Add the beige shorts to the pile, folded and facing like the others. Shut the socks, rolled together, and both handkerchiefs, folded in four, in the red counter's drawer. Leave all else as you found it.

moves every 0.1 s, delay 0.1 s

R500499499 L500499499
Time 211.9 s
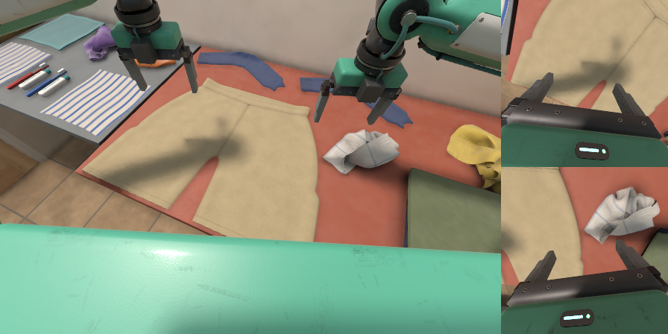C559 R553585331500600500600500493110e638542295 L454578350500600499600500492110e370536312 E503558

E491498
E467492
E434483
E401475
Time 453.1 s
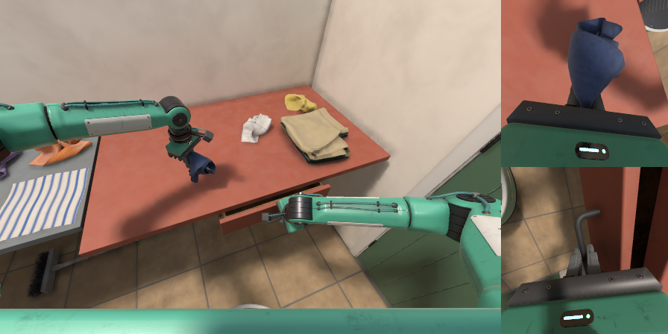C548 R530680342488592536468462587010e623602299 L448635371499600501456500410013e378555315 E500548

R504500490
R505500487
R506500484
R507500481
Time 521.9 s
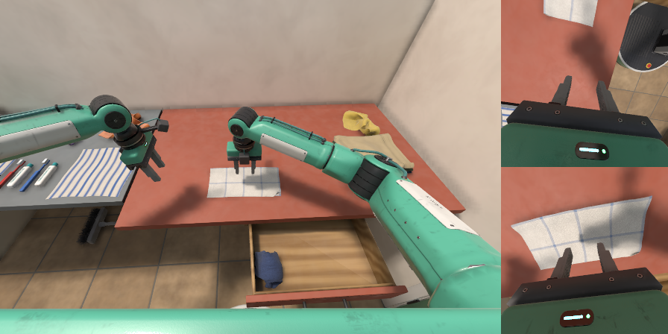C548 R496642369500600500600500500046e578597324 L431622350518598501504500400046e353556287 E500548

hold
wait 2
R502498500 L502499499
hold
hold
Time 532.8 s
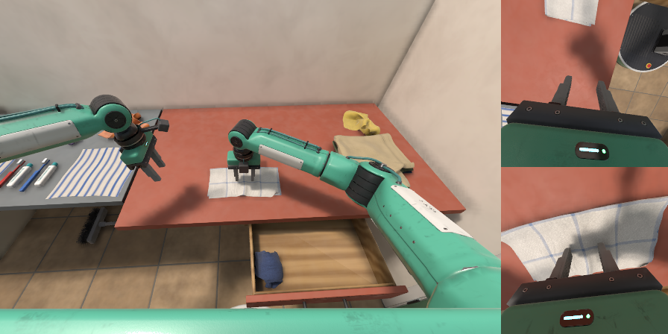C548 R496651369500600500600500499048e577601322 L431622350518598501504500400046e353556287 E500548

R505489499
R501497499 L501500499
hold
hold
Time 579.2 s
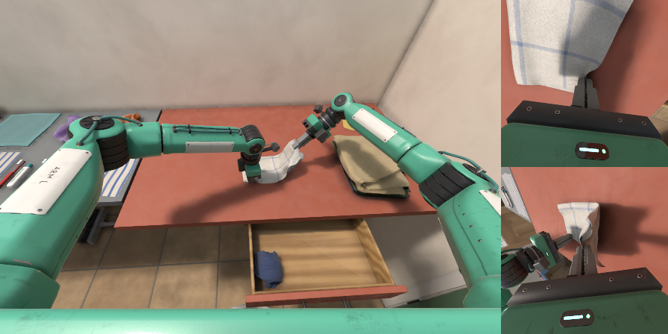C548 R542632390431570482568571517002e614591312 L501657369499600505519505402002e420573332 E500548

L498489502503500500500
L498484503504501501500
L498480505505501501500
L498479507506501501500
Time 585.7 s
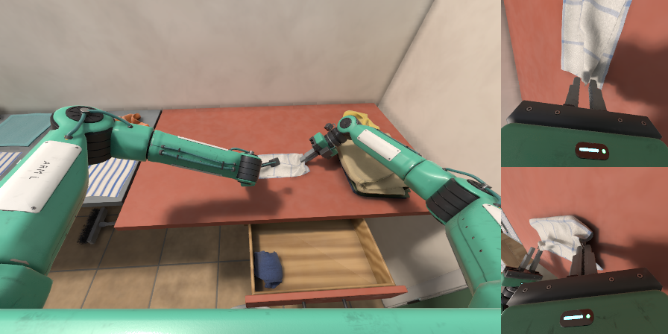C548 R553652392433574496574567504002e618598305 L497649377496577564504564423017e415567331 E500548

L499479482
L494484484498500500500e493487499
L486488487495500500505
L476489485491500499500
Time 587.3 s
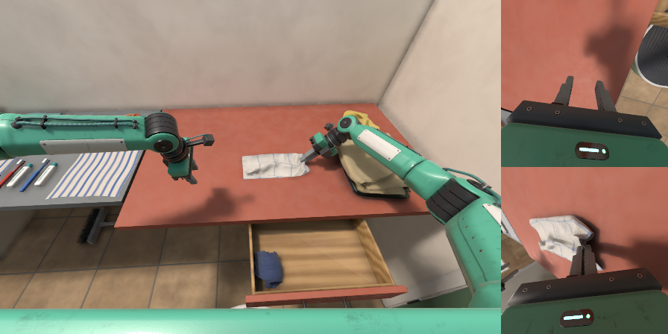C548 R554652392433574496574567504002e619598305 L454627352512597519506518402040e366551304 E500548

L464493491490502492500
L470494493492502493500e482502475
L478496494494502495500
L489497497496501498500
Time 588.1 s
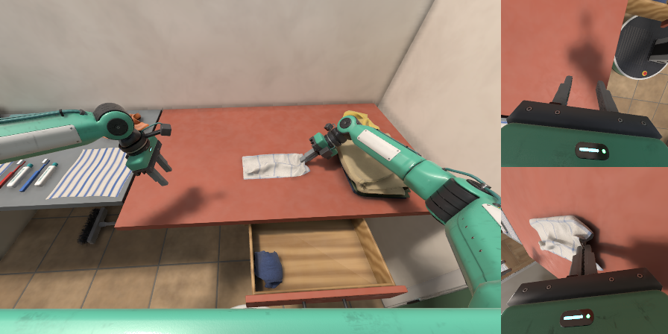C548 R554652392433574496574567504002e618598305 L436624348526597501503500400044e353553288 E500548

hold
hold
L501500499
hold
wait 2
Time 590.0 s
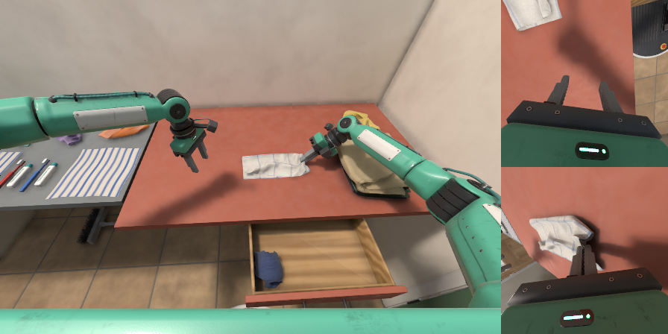C548 R554652392433574496574567504002e618598305 L460627365514599496461501408055e378552315 E500548

L524505516502513504503
L524504515502513504500
L524505515502514503500
L523506514502513503500
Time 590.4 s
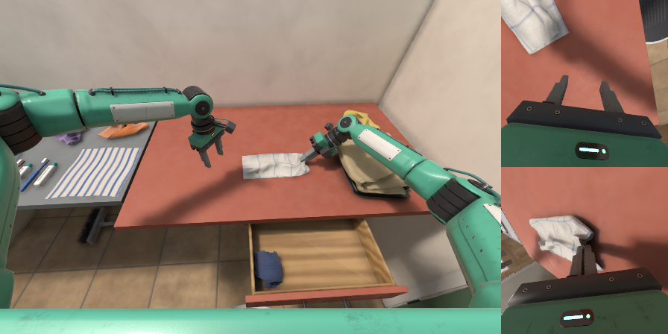C548 R553651392433574496574567504002e618597305 L471629372508600496444501417058e392552323 E500548

L523506514501513503504
L524506514501513502500e535505514
L526506515502514501500
L527507516502514500500
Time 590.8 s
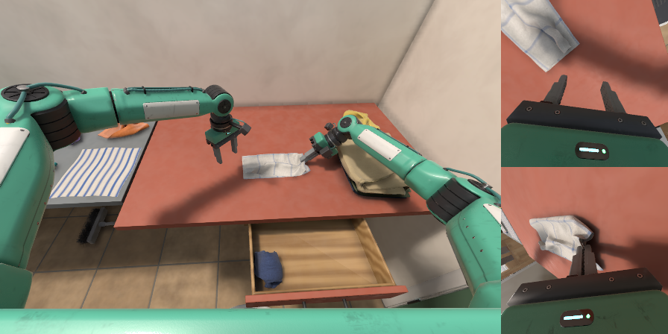C548 R553652392433574496574567504002e618598305 L481633378503600496428499430062e405555329 E500548

L528508516501513500503
L528508517501513500500
L528509516502513500500
L526510515502514500500
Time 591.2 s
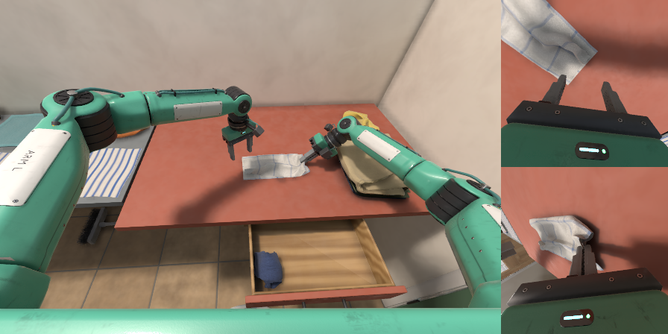C548 R553653391433574496574567504002e618598305 L492636385502600497417500445065e420560332 E500548

L524511513502514501503
L521513511502513501500e535511501
L517514509502513500500e531512501
L512515506501514500500e525513499
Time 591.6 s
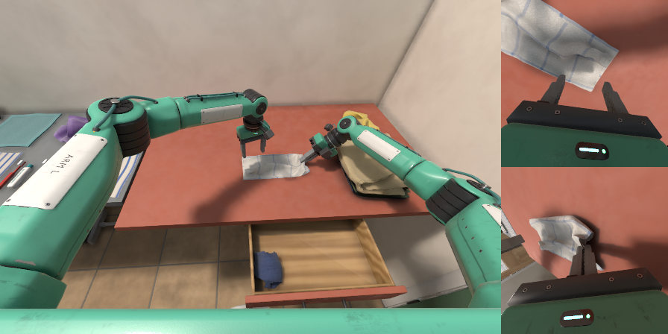C548 R553652391433574496574567504002e618598305 L505642392500600499406500465068e435564334 E500548

L508517504501513500500
L504519501501508500500
L501521499501503500500
L500518498
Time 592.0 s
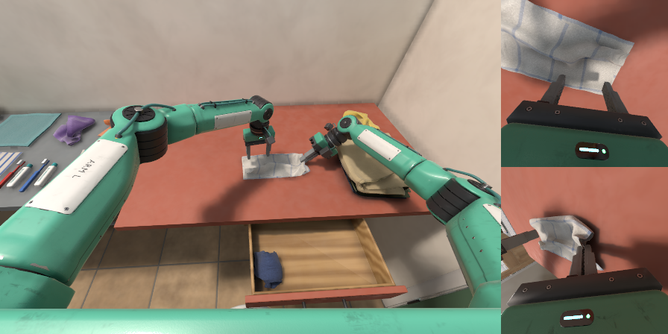C548 R553652391433574496574567504002e618598305 L509649394500600499402500482068e443569333 E500548

L499514497
L499507495
L500501494
L500499491
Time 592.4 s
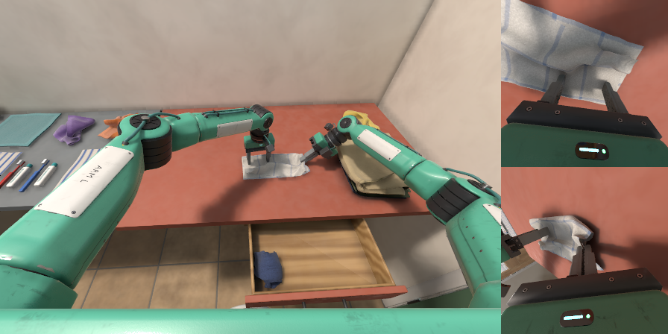C548 R553652391433574496574567504002e618598305 L509656394500600500402500483068e444573332 E500548

L501499488
L501499485
L502499483e496496501
L502499482
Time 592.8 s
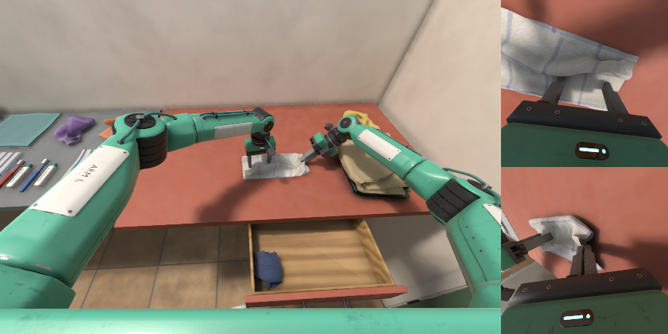C548 R553652391433574496574567504002e618598305 L510656389500600500402500483068e441573333 E500548

L502498482
L501499482
L501499482
L502499482
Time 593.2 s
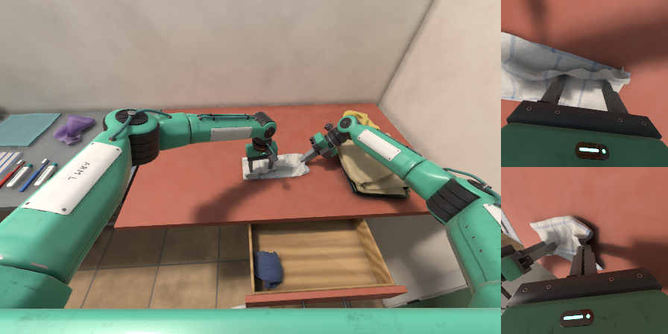C548 R553652391433574496574567504002e618598305 L511656382500600500402500483068e437570333 E500548

L502499482
L502499482
L501499482
L501499484e498497500
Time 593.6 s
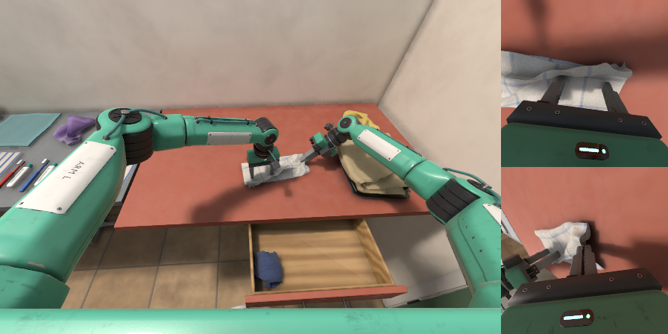C548 R553652391433574496574567504002e618598305 L512656374500600500402500483068e434570333 E500548

L501499487
L501499490
L500498492
L498492492
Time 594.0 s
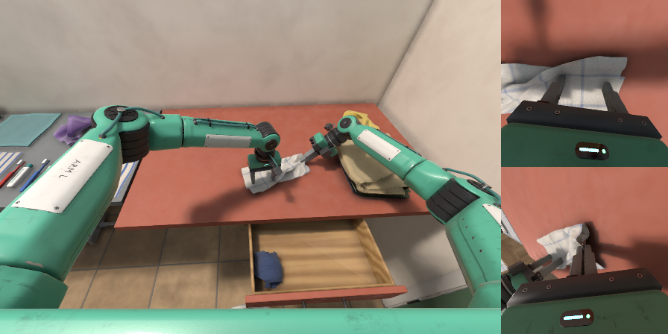C548 R553652392433574496574567504002e618598305 L513656369500600500402500483068e433569333 E500548

L496486491
L495483490
L495484491
L497490494
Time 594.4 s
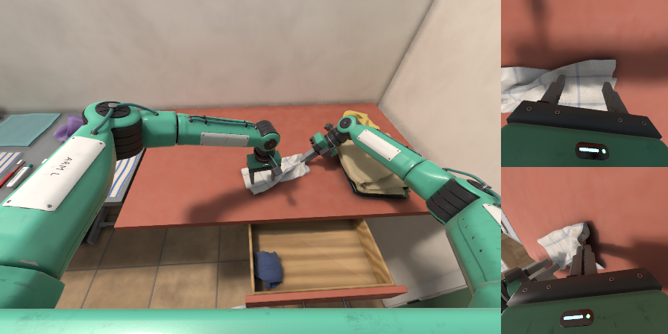C548 R553652392433574496574567504002e618598305 L512652366500600500402500482068e430566333 E500548

L498496497
hold
hold
hold
hold
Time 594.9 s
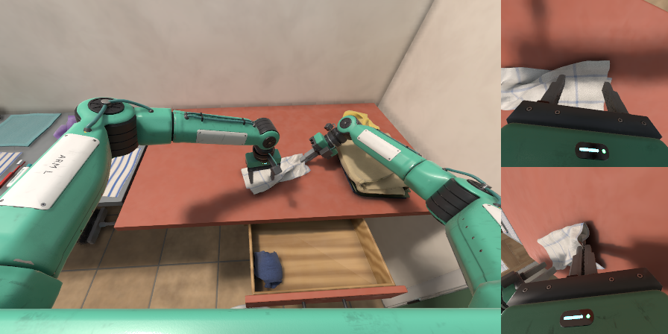C548 R553652392433574496574567504002e618598305 L511649364500600500402500483068e428564333 E500548

hold
L498499499
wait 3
R499498499500500500510 L496497498500498500500
R499497499500500500516 L493494497500495500500
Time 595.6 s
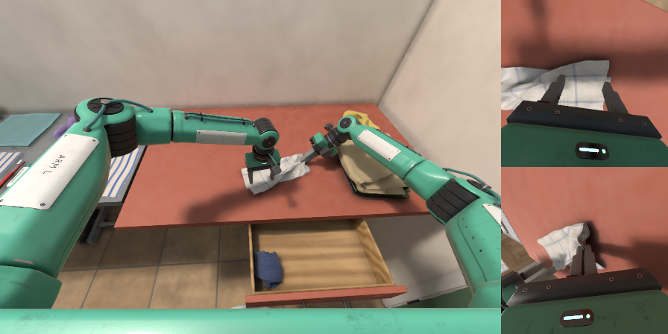C548 R553652392433574496574567504002e618598305 L511649364500600500402500483068e428564333 E500548

L489491496500492499500
R500496499 L486489494499490499500e485491498
R503493499 L482487493498488499500
R507490499 L479485492498485499497
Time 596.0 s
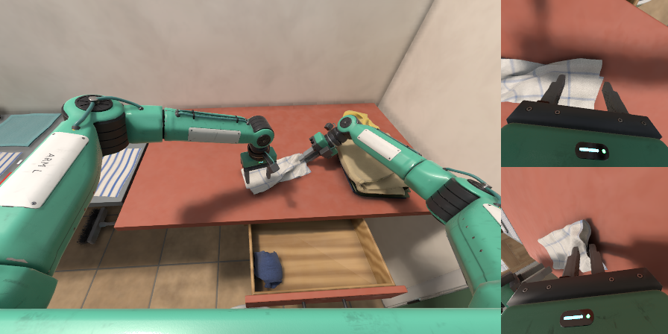C548 R553652392433574496574567504018e618597305 L506646363501600499404500472068e423562333 E500548

R511487500 L477485492498484499500
R512484500 L478485492498484499500
R513482500 L479486492498484499500
R513483499 L480486493498484499497
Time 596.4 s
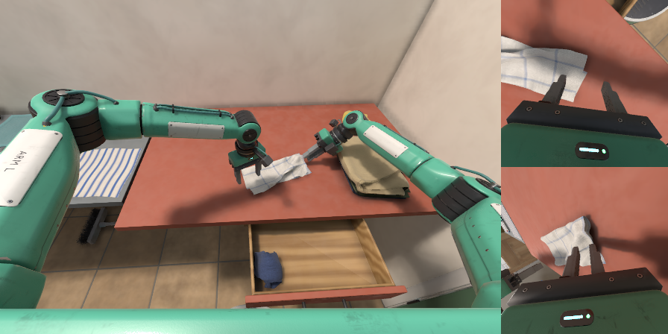C548 R558647392433574496574567504018e621595304 L498641360503600497413501451065e413558331 E500548

R509487498501498499500 L479486494498484499500e479492493
R502493497502495498500 L479487494499484499500e481490493
R498494496503491496500 L480488494498484499500
R498493495503488495503 L480489495498485498497
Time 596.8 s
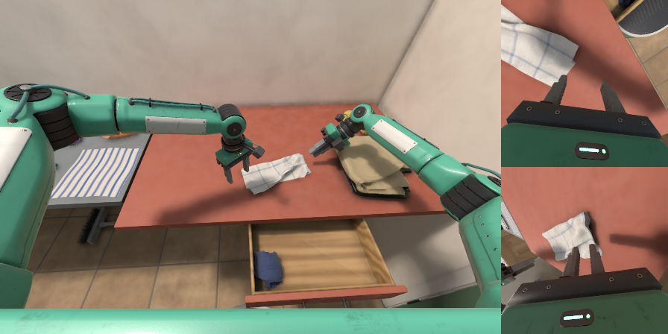C548 R562641392434575495575566507018e623593304 L489635358505600496428501431062e403554328 E500548

R499493494503487495500 L481489496498486496500
R500493494504486494500 L481489495497487493500
R499492493504485493500 L481489495497488491500
R499492493504484493500e491488512 L480489496497488490497
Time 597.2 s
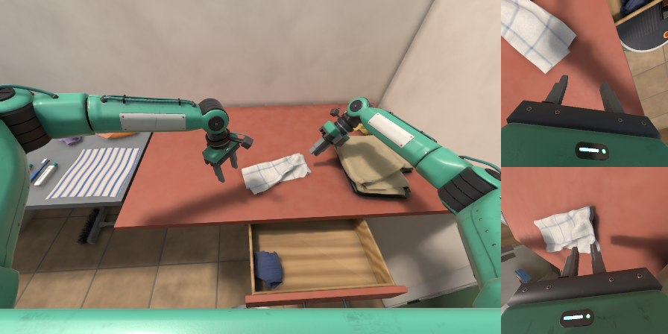C548 R562639390442580487577559525021e621590307 L481630356512599494444502417059e392553323 E500548

R499493494504485494500 L480489496497488490500
R500494494504485494504 L480489497498488490500
R500495494504485494500 L480490496498487490500
R500494495504485494500 L480489497498487490500
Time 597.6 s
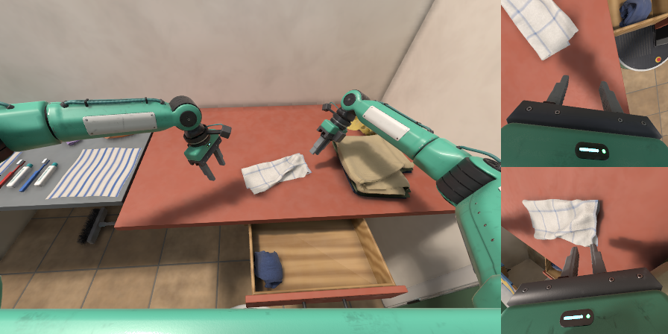C548 R562637388452586481574551543021e619585310 L474626355526596493459505409056e378555314 E500548

R500495494504485494500 L481490497497488490500e476503478
R500495494504485494500 L482491497497488490496
R500496495504485494500e493491507 L484491497497488490500
R500496495504485493504 L486491498497488490500
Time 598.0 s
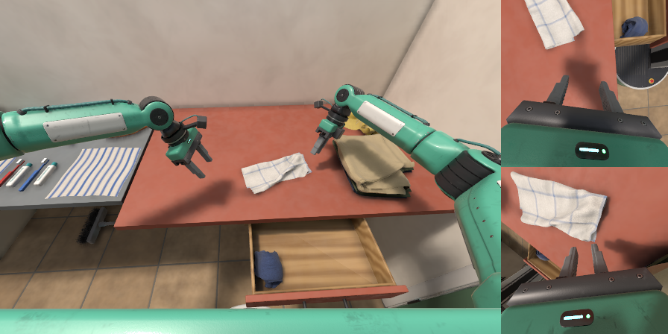C548 R562634385467591477565540564025e618582312 L465621354543590497480506402052e366556304 E500548

R500497496504485493500 L488492498498488490500
R500498496504485494500 L491494499498488490500
R500499496504485495500 L494495500497488490500
R500499496504485496500 L497495500497488489497
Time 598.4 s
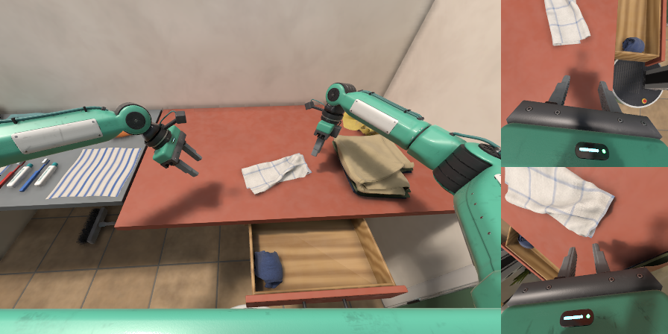C548 R562634384482595476552530580029e616579314 L460619354556583503499504400052e358559294 E500548

R499499496503484498500 L499496500500490488500
R498499496503484500503 L501497500502493487500
R498500496504484501500 L503496501503495486500
R499500496504484501500 L503496501504495485500
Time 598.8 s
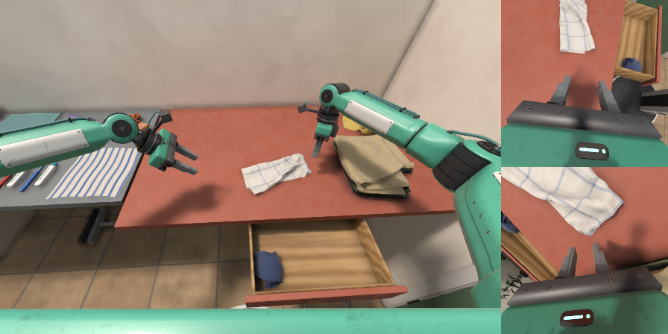C548 R561634383491597478533524592031e616578315 L459617355569572511515501401049e353563287 E500548

R499500496503484501500 L503496501504495485500
R498500496503484500500e499497501 L502496501504495485500
R498501496504483500500e500496501 L502496502505495485497
R498501496504483501503 L502495502505495485500
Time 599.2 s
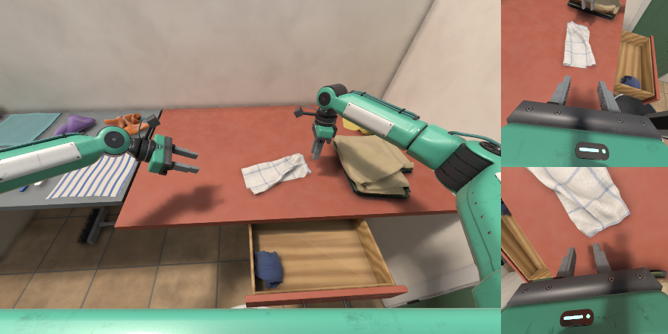C548 R561634382495598481509519598032e617578314 L460616356582554520522502403049e349569281 E500548

R498501496503484501500 L502495502504496485500
R498501497503484501500 L501495503504496485500
R498502497504484501500 L501496503504495485500
R498502497504484501500 L501496503504495485500
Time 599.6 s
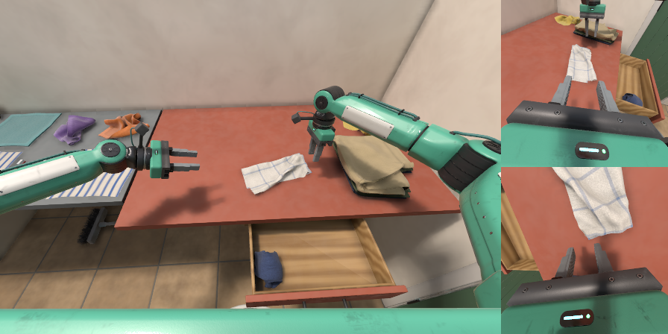C548 R560635381498599486484514598035e618578314 L461614357590533528529502404046e348578275 E500548

R497502497503483501500 L501496502504496487500e506536488
R497503497503484500503 L500496502503496489500e507535488
R497503497504484501500 L500497501502497492500e507528491
R498503497504484501500 L500497501502498494500
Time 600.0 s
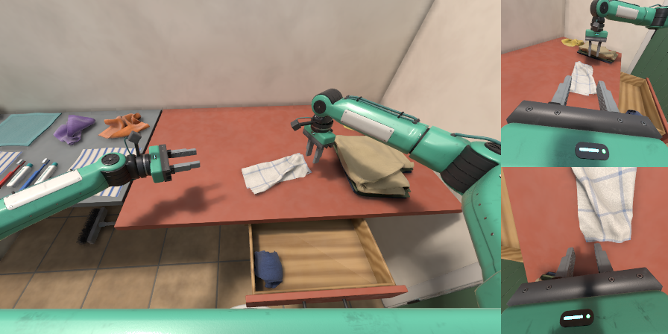C548 R558636380500600491461509592038e619578313 L461613359592514536536500407046e350592269 E500548

R498504496503484501500 L501498500
R497505497503484501500
R497504498504485501500
R498504498503487500500
